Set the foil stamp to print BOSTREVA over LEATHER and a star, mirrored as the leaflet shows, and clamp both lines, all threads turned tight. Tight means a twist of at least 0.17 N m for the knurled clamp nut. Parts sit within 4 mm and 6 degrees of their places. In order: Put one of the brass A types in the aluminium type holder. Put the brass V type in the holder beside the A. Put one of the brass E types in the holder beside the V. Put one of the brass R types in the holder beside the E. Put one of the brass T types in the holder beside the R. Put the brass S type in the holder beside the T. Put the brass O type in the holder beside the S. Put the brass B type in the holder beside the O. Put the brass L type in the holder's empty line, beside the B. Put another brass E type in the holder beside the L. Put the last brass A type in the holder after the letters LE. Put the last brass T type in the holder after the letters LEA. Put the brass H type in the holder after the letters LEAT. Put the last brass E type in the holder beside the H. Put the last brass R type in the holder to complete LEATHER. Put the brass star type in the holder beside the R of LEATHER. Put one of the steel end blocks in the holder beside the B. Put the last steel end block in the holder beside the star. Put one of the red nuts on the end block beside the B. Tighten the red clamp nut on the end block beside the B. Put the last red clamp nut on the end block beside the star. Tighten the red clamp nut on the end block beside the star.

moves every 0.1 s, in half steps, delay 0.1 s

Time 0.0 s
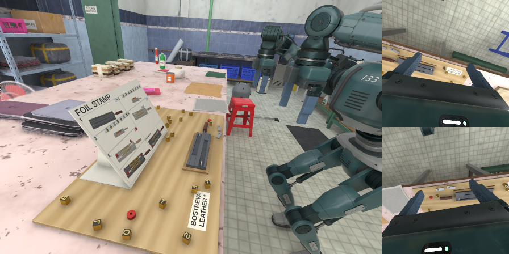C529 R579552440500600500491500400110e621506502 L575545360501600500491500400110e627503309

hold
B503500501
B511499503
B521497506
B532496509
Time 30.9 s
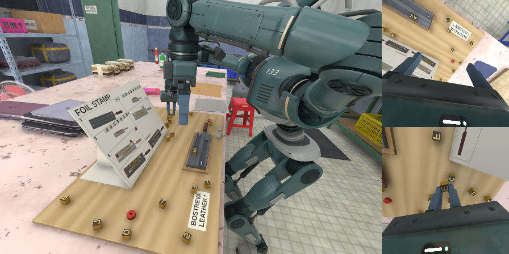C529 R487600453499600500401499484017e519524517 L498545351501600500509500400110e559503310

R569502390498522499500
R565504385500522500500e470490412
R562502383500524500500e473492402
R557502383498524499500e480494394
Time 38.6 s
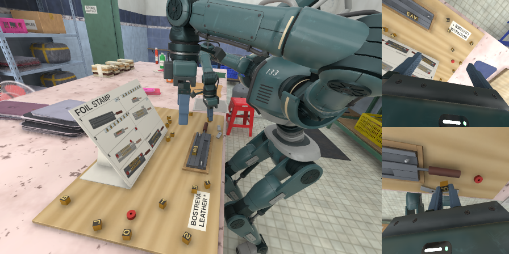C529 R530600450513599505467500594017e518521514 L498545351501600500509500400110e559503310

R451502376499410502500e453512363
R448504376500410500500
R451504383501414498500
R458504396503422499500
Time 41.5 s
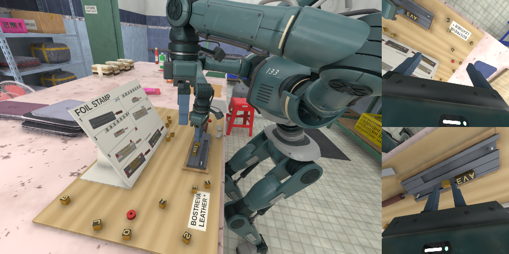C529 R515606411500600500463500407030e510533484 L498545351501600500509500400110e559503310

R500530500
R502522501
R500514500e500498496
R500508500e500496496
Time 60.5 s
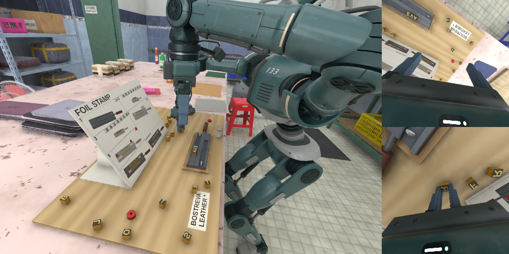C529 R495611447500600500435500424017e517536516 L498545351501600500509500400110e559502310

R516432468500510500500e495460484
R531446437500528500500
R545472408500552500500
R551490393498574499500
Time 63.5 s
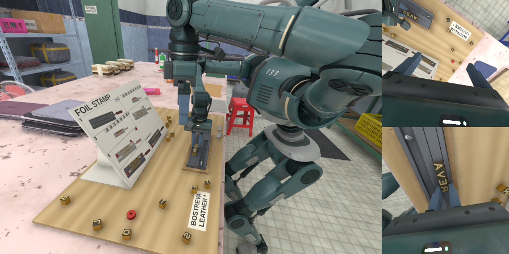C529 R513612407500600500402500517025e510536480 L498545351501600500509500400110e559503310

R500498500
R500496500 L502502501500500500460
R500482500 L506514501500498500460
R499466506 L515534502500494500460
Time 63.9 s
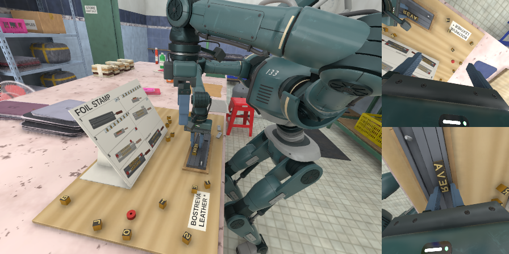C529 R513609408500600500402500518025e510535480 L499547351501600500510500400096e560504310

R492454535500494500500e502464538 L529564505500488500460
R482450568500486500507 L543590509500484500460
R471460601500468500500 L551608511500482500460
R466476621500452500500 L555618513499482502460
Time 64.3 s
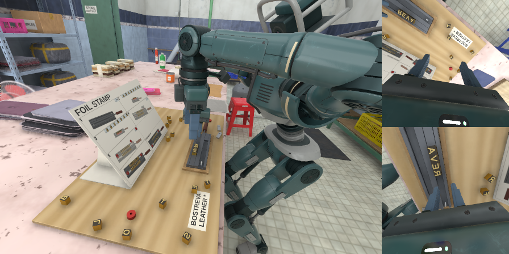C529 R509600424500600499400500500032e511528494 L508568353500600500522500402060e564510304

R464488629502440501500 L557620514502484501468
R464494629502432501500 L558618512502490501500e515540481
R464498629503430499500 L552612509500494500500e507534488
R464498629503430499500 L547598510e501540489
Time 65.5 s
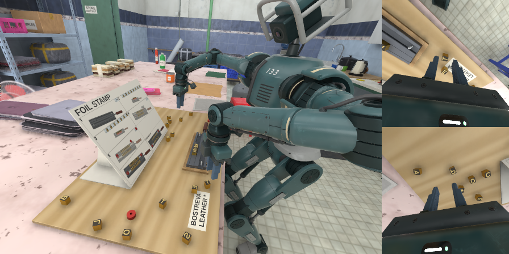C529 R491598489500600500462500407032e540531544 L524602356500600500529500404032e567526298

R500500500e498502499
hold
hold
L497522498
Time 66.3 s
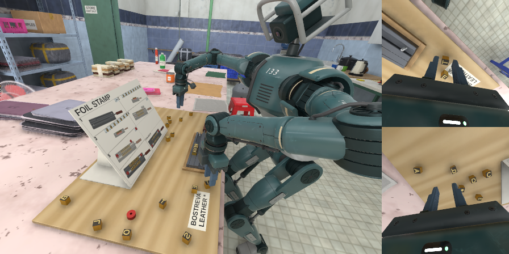C529 R491598489500600500463500407032e540531544 L523611356500600501529501404032e565530298

L500516500
hold
hold
L500500500500500500477
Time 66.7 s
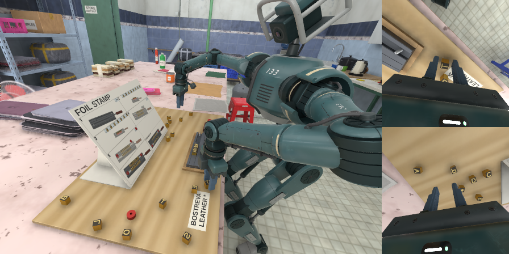C529 R491598489500600500463500407032e540531544 L523613356500600501529501404032e564532298

hold
hold
hold
hold
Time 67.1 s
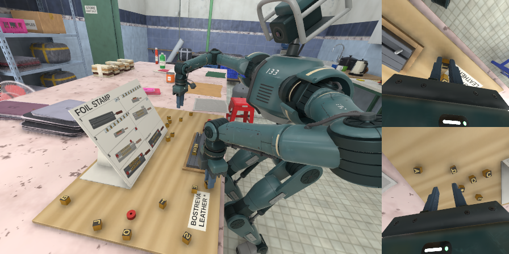C529 R491598489500600500463500407032e540531544 L523613356500600501529501404017e564532298

hold
L500484500
L500464504
L497442530500494500500
L492432560499486502500
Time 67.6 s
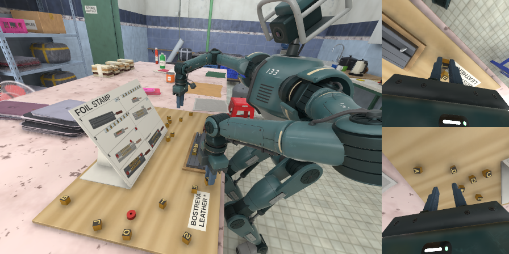C529 R491598488500600500463500407032e540531544 L523606358500600501531501405017e564529299

L485450595497464501500e418464552
L483476624498442499500e389466582
L480496636501422498500e386474603
L480502636502410501500
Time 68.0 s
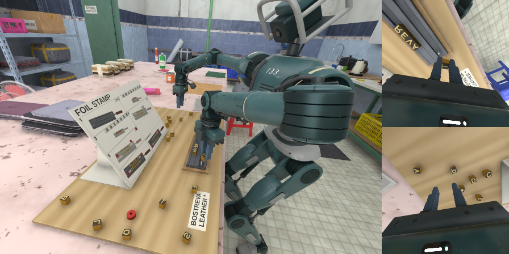C529 R491598489500600500463500407032e540531544 L519600383500600499566499425017e543522315

L482502630503410502500
L484504617503420502500
L487504584502440501500
L491502552502462501500
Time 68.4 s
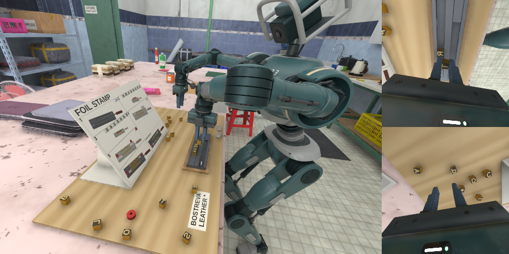C529 R491598489500600500463500407032e540531544 L516600408500600499597500476017e528522337

L495500525502480501500
hold
hold
hold
hold
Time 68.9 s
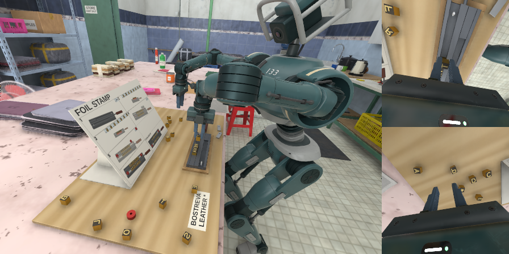C529 R491598489500600500463500407032e540531544 L516600410500600499598500481017e527522340

L497508505
L495516509502500501500
L496524507
L496528502
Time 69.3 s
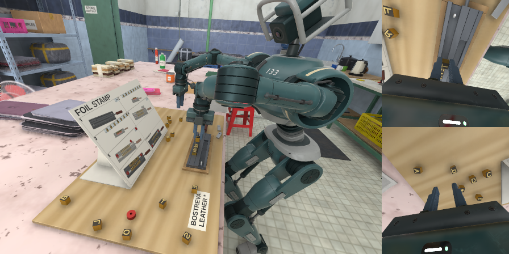C529 R491598489500600500463500407032e540531544 L515604412499600500598501481017e526524341

L500526500
L500522500e497504505
L500518500
L500514500
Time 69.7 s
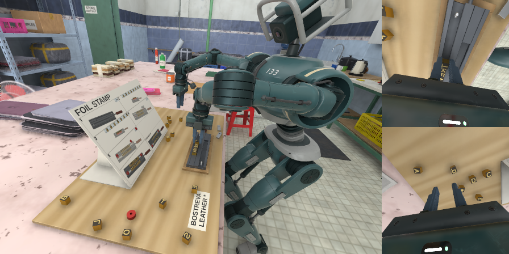C529 R491598489500600500463500407032e540531544 L515609412499600500598501481017e525526342

R500500500 L500510496
L498508495
hold
hold
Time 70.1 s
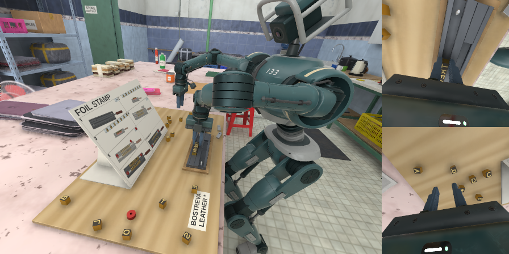C529 R491598489500600500463500407032e540531544 L515610411499600500598501481017e525527342

hold
L499502497501500498510
L499502497500500500508
L500502500500500500500
hold
L500492500
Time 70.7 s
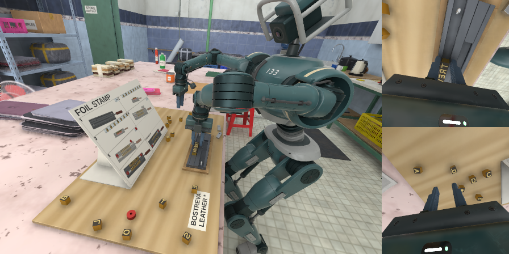C529 R491598489500600500463500407032e540531544 L515610411500600500598500481025e525527342

L500476500
L497460480
L494450446500504500500
L493458411500510500507
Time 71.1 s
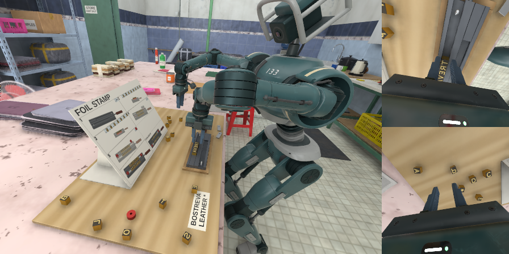C529 R491598489500600500463500407032e540531544 L514604408499600500598501481025e528523335

L491476382500516500500
L489492370498520499500
L488500367498524499500e580504407
L488502367498526499500
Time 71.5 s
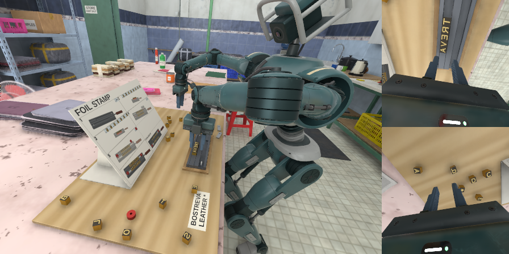C529 R491598488500600500463500407032e540531544 L512599382500600501595501468032e544523314

L491504366498526499500
L491508366498524499500
L489506365498518499500
L488506367498510499500e572514463
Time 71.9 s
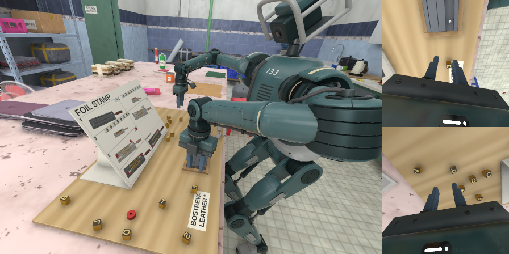C529 R491598489500600500463500407032e540531544 L510600353500600501587500451032e563528299

L488506367e561510473
L488506371497502501500
L488506378
L492504401
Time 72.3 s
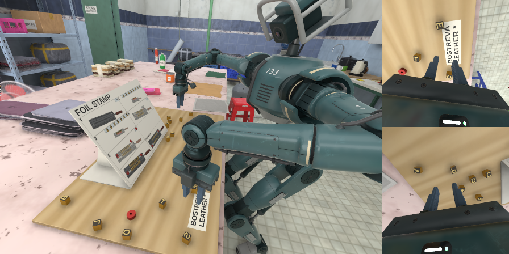C529 R491598489500600500463500407032e540531544 L508602324500600501586500449032e576531294

L494502434
L496502466
L498502487
hold
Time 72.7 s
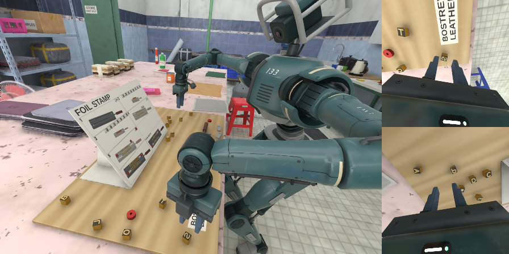C529 R491598489500600500463500407032e540531544 L507602312500600501586500448032e578532293

hold
hold
hold
L499518502500502500500
L496538502
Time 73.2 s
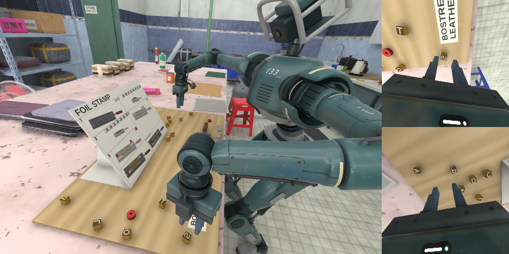C529 R491598489500600500463500407032e540531544 L506605312500600500585500448032e577532294

L496548502
L499544502
L500528500
L500514500
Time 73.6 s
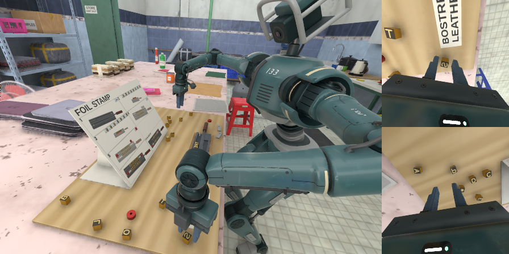C529 R491598489500600500463500407032e540531544 L506613312500600500585500448032e575534294

hold
L500502500
L500500500500500500477
hold
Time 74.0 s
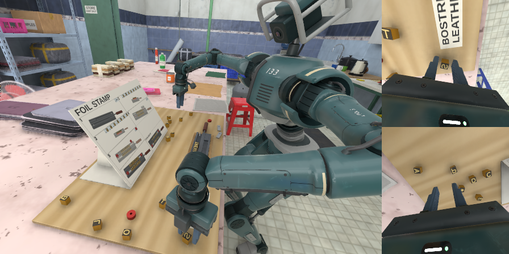C529 R491598489500600500463500407032e540531544 L506613312500600500585500448032e575534294

hold
hold
hold
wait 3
L500486500
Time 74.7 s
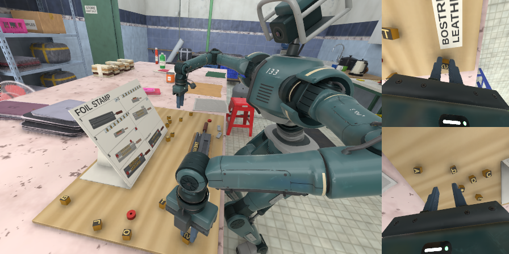C529 R491598489500600500463500407032e540531544 L506613312500600500585500448017e575534294

L500468504
L502448522e507480499
L505438544500498500500
L508450578498492499500
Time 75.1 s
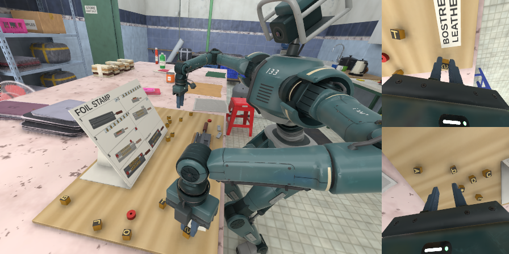C529 R491598489500600500463500407032e540531544 L506603317500600500586500448017e576531294

L511472607500486500500
L511486623500482500500
L511494626500478500500
L511498626502476501500e437478531
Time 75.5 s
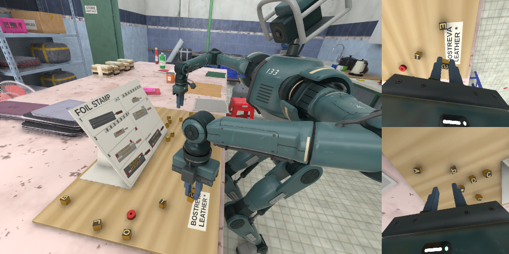C529 R491598489500600500463500407032e540531544 L509599339500600499591499458017e567528298

L511500626503474499500e430476538
L512502624503476499500e424478549
L512504624502478501500
L513502627502484501500
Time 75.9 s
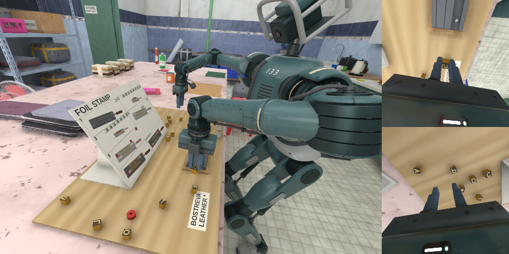C529 R491598489500600500463500407032e540531544 L511599366500600499597500475017e550523309

L511502626502490501500
L512502624e425490588
L513502622e431492597
L511502614e441498595
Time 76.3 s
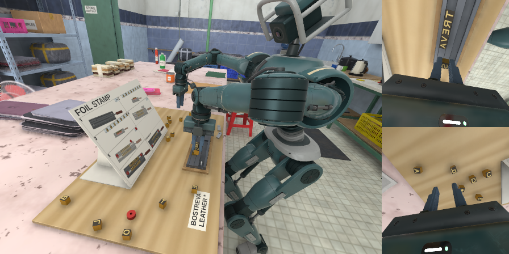C529 R491598489500600500463500407032e540531544 L514600393500600499598500481017e533522328

L510502600e454502589
L505500572
L503500543
L501500519
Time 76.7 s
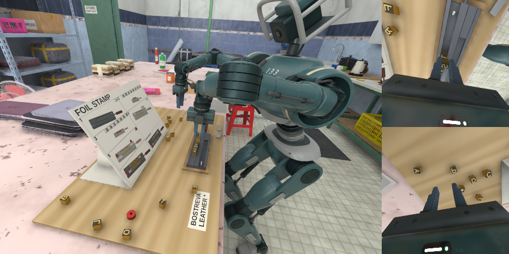C529 R491598489500600500463500407032e540531544 L516600412499600499598500481017e526522343

hold
hold
hold
L501506507501500498500
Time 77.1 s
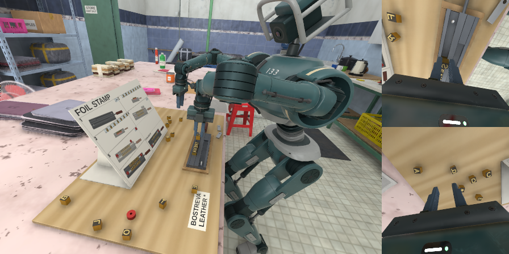C529 R491598489500600500463500407032e540531544 L516600414499600500598501481017e526522343

L502514513
L501522510501500498500
L499526502
L498526499
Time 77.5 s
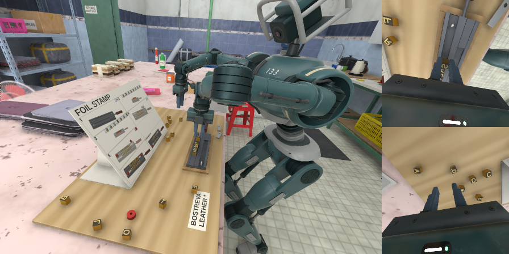C529 R491598489500600500463500407032e540531544 L516605416501600500598499481017e524525345

L500522500
L500516500
L500514500
L502512497
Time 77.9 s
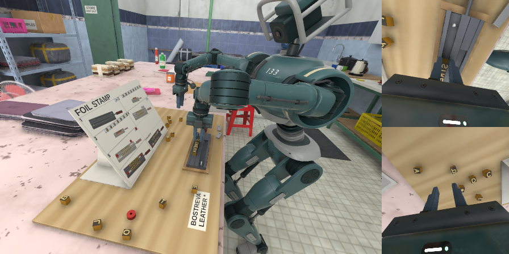C529 R491598489500600500463500407032e540531544 L516609415500600500598500481017e524527345

L501508494
L500504496
hold
hold
L502504497498500499510
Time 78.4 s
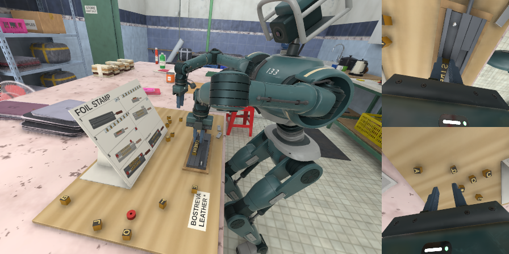C529 R491598489500600500463500407032e540531544 L515609415500600501598500481017e524528345

L502504497500500500508
L501504498500500500500
hold
L499490502
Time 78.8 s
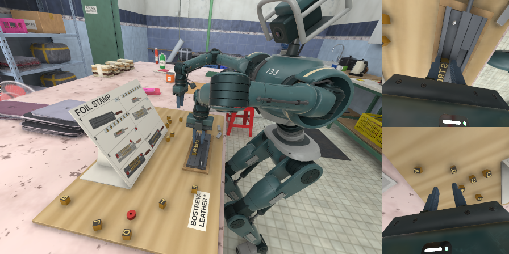C529 R491598488500600500463500407032e540531544 L516610415501600500598499481025e524528345

L500474500
L492460482
L477452452
L460456420500500500507
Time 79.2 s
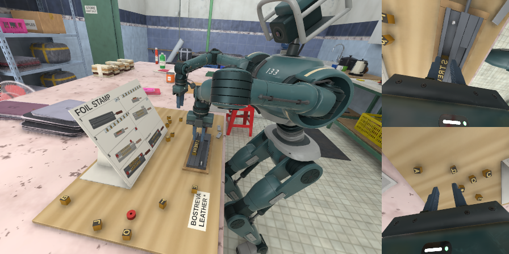C529 R491598489500600500463500407032e540531544 L513602410500600500598500481025e526524339

L451474396e544486419
L447492383500498500500e548496419
L444500379
L443502378498496499500
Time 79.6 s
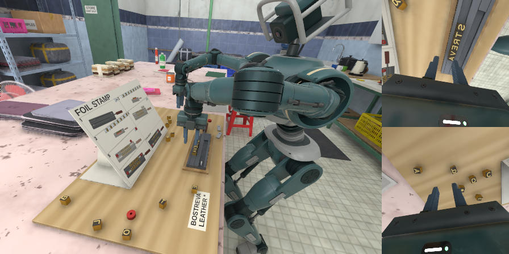C529 R491598489500600500463500407032e540531544 L502599386500600501598500482032e537523322

L444504379498494499500
L444506379497494501500
L444506379497492501500
L444506381497492501500e522510478
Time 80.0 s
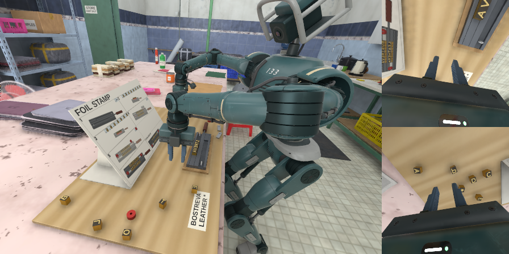C529 R491598489500600500463500407032e540531544 L491600363501600500599499486032e545527312

L444506379499492502500e516508484
L443504378499492502500
L444506379497492501500
L446506384497492501500
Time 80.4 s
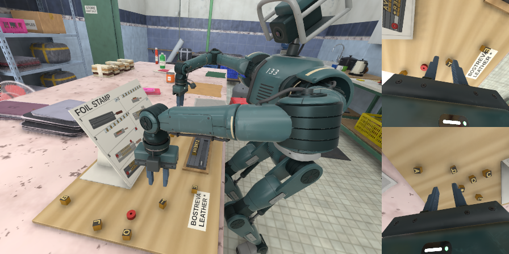C529 R491598489500600500463500407032e540531544 L479601336501600500600499492032e547529310

L450504394497492501500
L459502415499494502500
L471502442499496502500
L483502470
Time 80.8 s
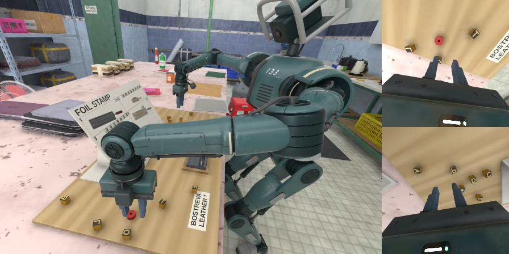C529 R491598489500600500463500407032e540531544 L470602315500600500600500497032e543533313

hold
hold
L499500502
hold
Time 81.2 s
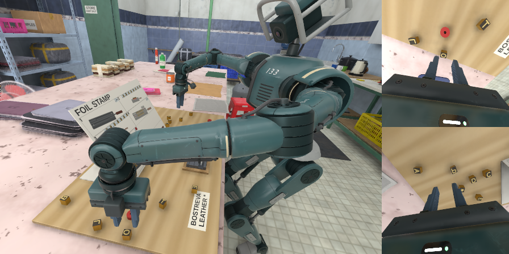C529 R491598489500600500463500407032e540531544 L468602312500600500600500498032e542534314

L499508502
L494524506
L493538508
L496540507
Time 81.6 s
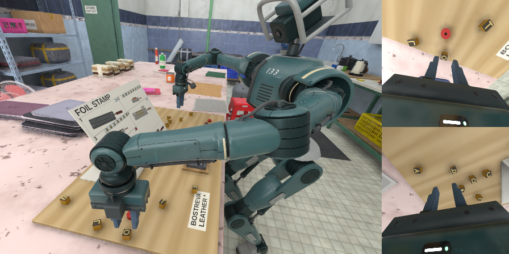C529 R491598489500600500463500407032e540531544 L467607313500600500600500498032e541536315

L498536503
L499528502500502500500
L500518500
L500510500
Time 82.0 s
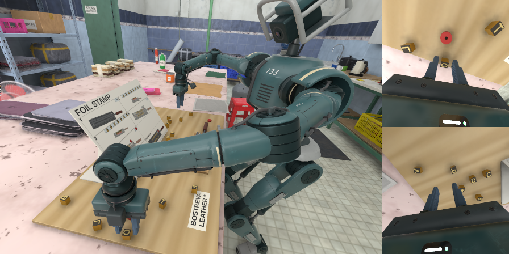C529 R491598489500600500463500407032e540531544 L467613314500600500600500497032e540539316

hold
L500502500
L500500500500500500477
hold
